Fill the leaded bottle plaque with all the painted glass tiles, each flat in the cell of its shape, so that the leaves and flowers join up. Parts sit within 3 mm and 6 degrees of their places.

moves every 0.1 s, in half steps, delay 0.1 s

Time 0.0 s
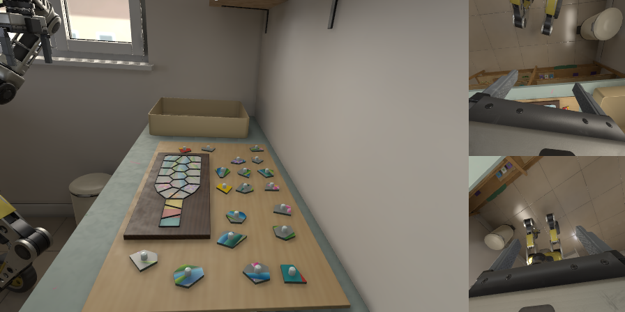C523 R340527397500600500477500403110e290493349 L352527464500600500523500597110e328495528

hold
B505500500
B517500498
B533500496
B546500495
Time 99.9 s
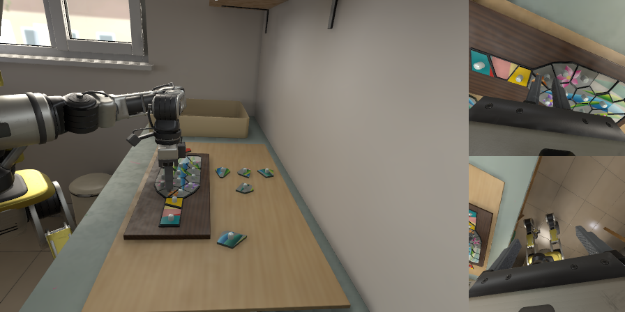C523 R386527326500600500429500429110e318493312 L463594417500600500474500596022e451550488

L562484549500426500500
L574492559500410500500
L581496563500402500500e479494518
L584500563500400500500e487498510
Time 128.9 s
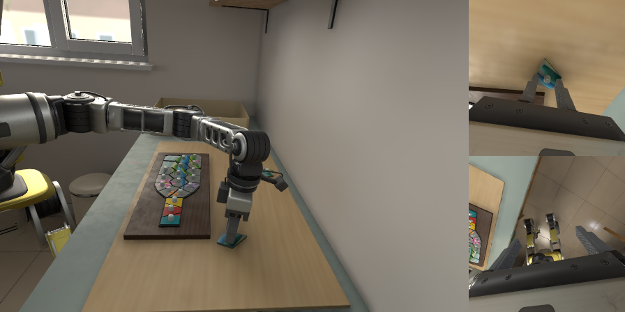C523 R386527326500600500429500429110e318493312 L505602375487599501494500400031e473557435

L501500501500500500500
hold
L500498500
L500482500
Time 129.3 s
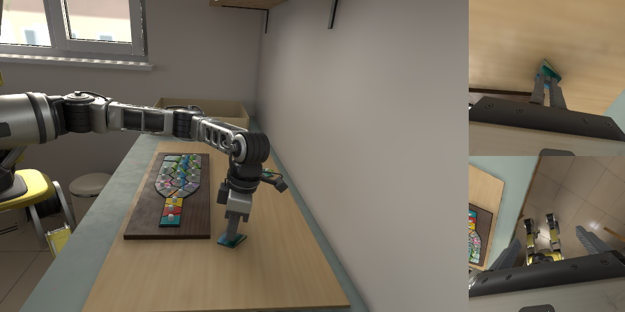C523 R386527326500600500429500429110e318493312 L505602375488599501494500400012e473557435

L499464501
L493456513
L484456529500496500500
L470464558500494500500
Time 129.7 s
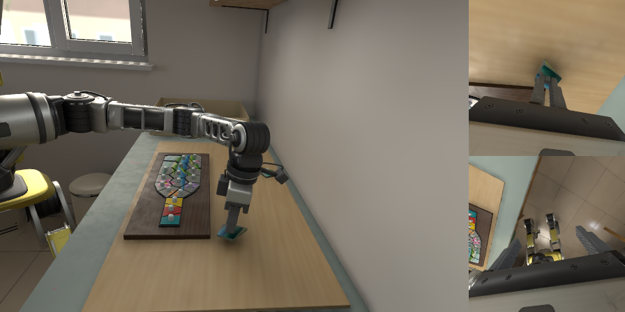C523 R386527326500600500429500429110e318493312 L504595377488599500494500400012e473554438

L458474583500492500500
L448488601501488501500
L441498611500488503500
L439500615500488503500
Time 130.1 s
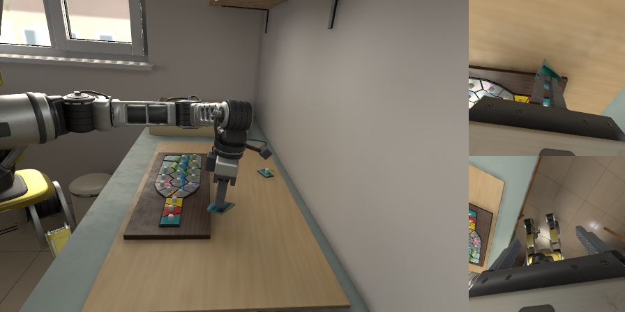C523 R386527326500600500429500429110e318493312 L496591392489599500500500400012e471554454

L439500615501488501500
L439500615501488501500
L439500615501488501500
L439500615500488503500
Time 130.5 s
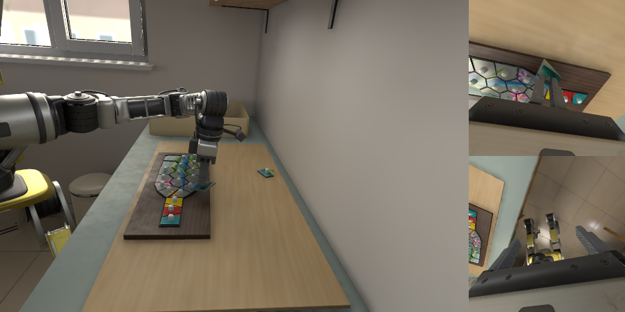C523 R386527326500600500429500429110e318493312 L483591416489599499509500400012e458552480

L441500614500488503500e394492592
L441500614500488500500e383498581
L438502614500488500500e370484568
L438502614501488501500e358458555
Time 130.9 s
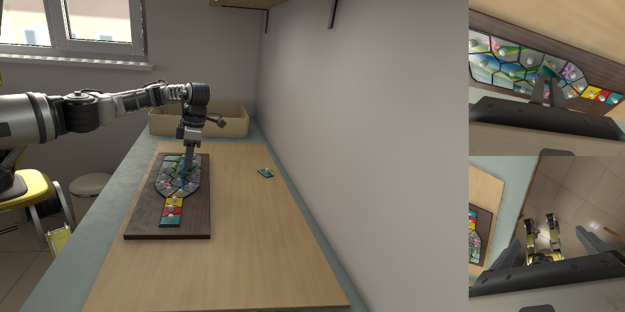C523 R386527326500600500429500429110e318493312 L470591441489599497519499402012e435550499

L442500612501488501500
L446498605501488501500
L451500596500488500500
L464506569500492500500e424508502
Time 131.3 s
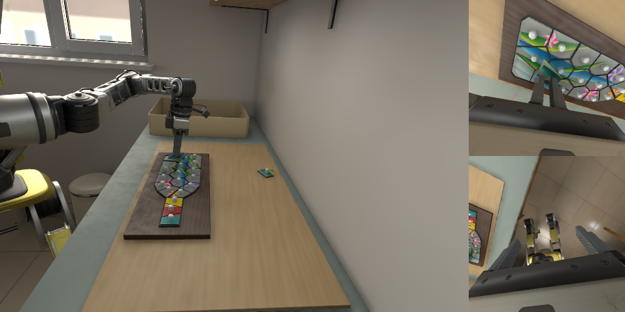C523 R386527326500600500429500429110e318493312 L455591467488599496528500404012e399544508

L477510542501496501500e458508499
L491512520501498501500e483506500
L498512507
hold
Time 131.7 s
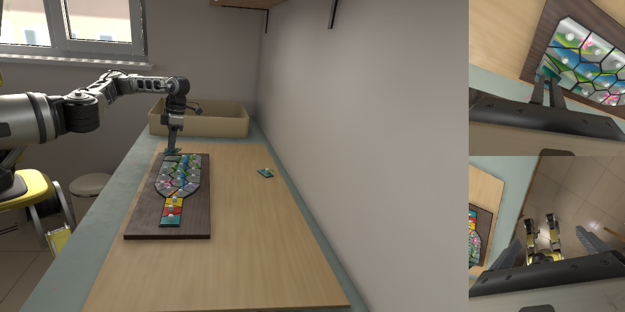C523 R386527326500600500429500429110e318493312 L451592475488599496531500405012e393546508

hold
hold
hold
L499512499
L499524499
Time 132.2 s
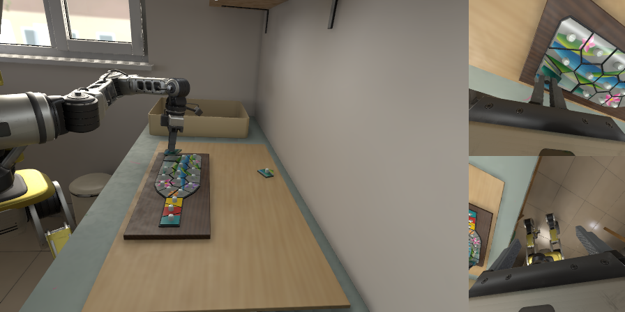C523 R386527326500600500429500429110e318493312 L451594475488599496532500405012e393546508

L499526499
L500518500
L500510500
L500506500500500500510
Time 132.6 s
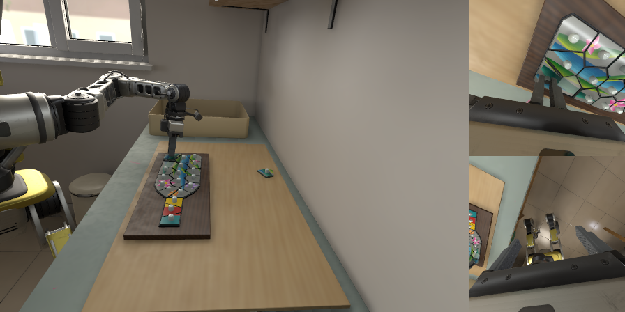C523 R386527326500600500429500429110e318493312 L451598475488599496532500405012e392547508

hold
hold
hold
L500498500
L500488500
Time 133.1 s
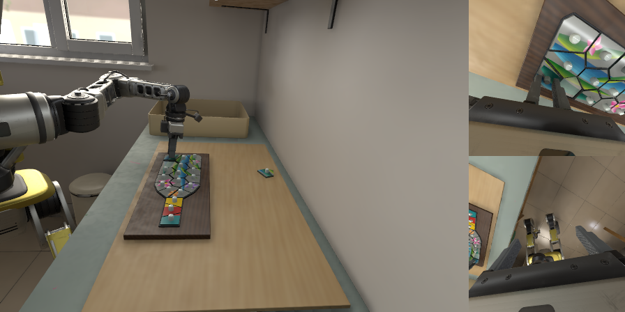C523 R386527326500600500429500429110e318493312 L451599475488599496532500405022e392547508

L503476500500498500500
L514470497500490500500
L533470493500478500511e534494500
L564476488500454500500e561492499
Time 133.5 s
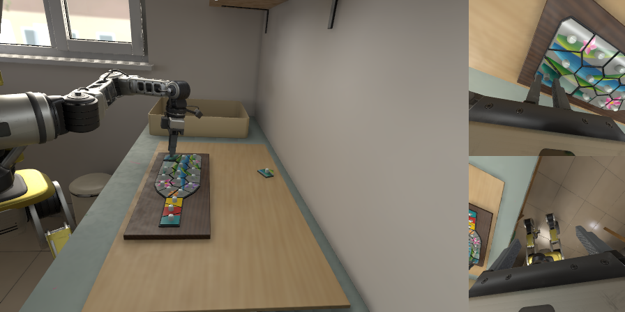C523 R386527326500600500429500429110e318493312 L452595475489599496534500406022e394545508

L594482484500434500500e586488494
L613492482500420500500e599488487
L625498479500414500500e599494481
L628500479501410499500e604496472
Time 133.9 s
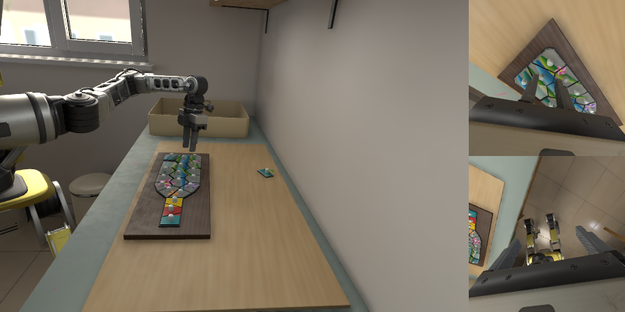C523 R386527326500600500429500429110e318493312 L470591472491599491571500430033e410543507

L629502478501410499500e598502466
L629502480501410499500e597510459
L629500480501408499500e595522452
L629500480501408499500
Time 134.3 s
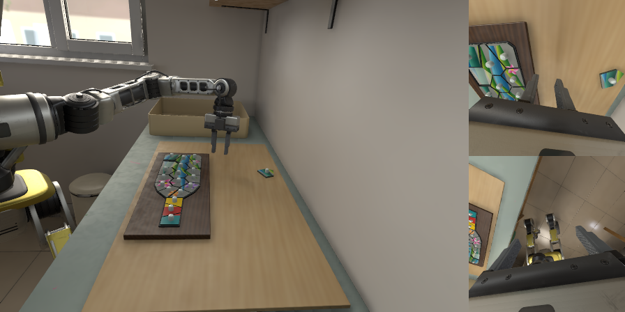C523 R386527326500600500429500429110e318493312 L501591467499599488600501498033e438545497

L629500480500410497500
L623500483500416497500
L609502486501424499500
L578510488501444499500
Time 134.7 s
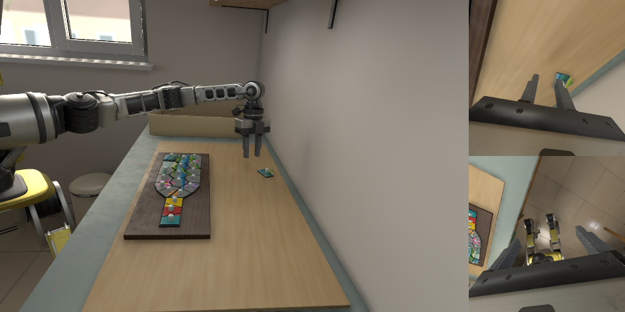C523 R386527326500600500429500429110e318493312 L528591463506599489582501558033e457553480

L547518494501466499500
L523522500503484497500
L510522502
L501514501
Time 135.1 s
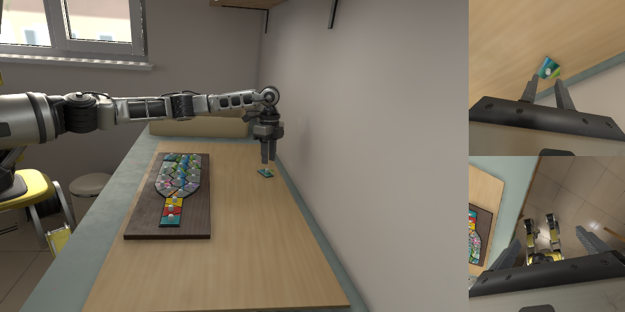C523 R386527326500600500429500429110e318493312 L537595461509599492566500575033e462555474

hold
hold
hold
L500514500
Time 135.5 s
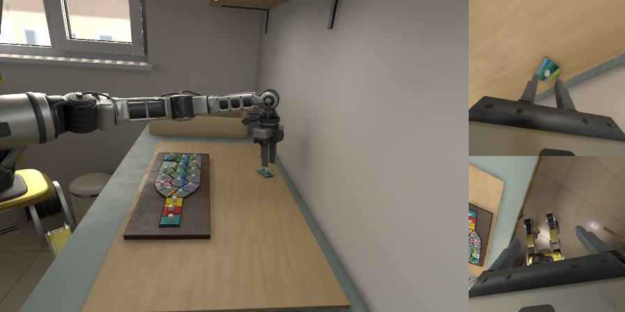C523 R386527326500600500429500429110e318493312 L537596462509599492567500575033e461555475

L499528501
L499530501
L500522500
L500514500
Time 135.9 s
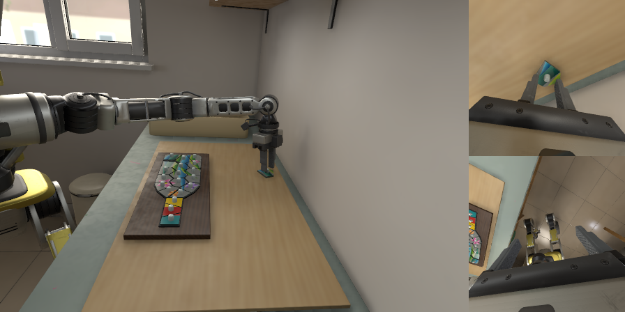C523 R386527326500600500429500429110e318493312 L537601462509599492567500575033e461556476

L500508500499500501467
hold
L500500500500500500500
hold
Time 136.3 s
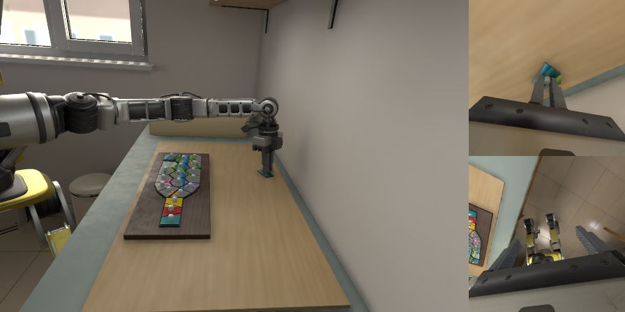C523 R386527326500600500429500429110e318493312 L537603462509599492567500575012e461556476

L500498500
L500482500
L497464500
L486456500500502500500
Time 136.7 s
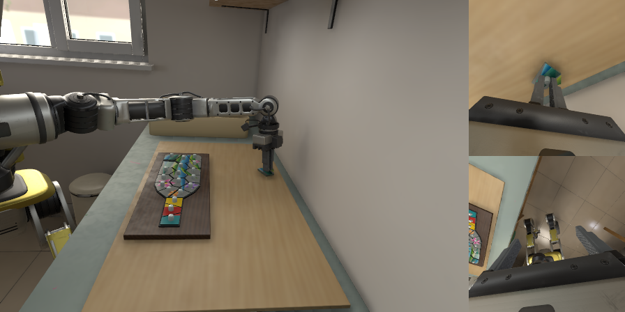C523 R386527326500600500429500429110e318493312 L536599462509599492567500575012e461555476

L467458501500504500500
L438464499500508500500
L408474500500512500500
L387486501499516501500e411456584
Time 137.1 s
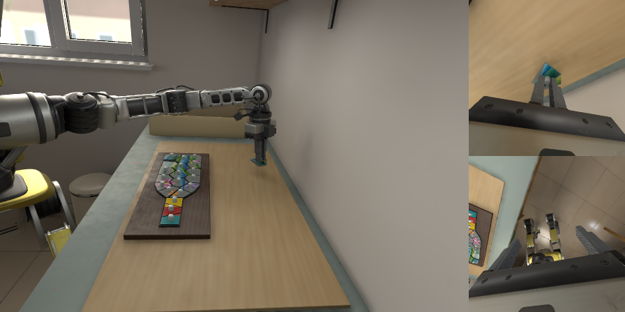C523 R386527326500600500429500429110e318493312 L527592462509599492570499572012e456552483

L376496501499518501500e401462577
L373500498499518501500e400466564
L373502498499518501500
L371502500497518503500
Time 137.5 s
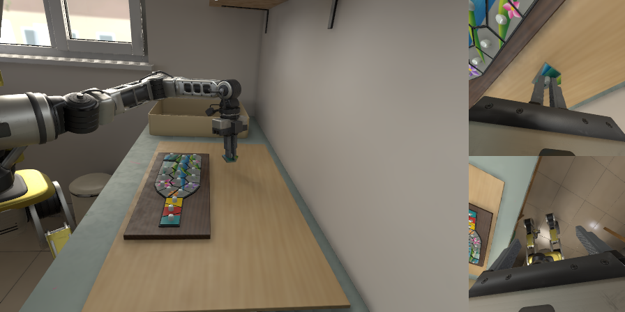C523 R386527326500600500429500429110e318493312 L497591462508599491579499561012e430542501

L371500500497518503500
L373500498500518503500e396494528
L376500498501518501500e395502521
L383500500499516501500e395506513
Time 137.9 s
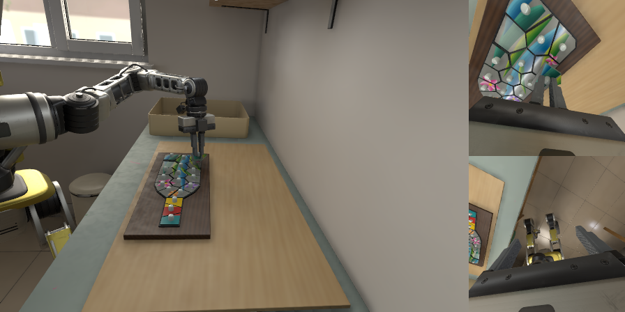C523 R386527326500600500429500429110e318493312 L470591461507599490587499550012e407539507

L394500500499514501500e401508504
L424506499499512501500
L453510501
L479512501499504501500
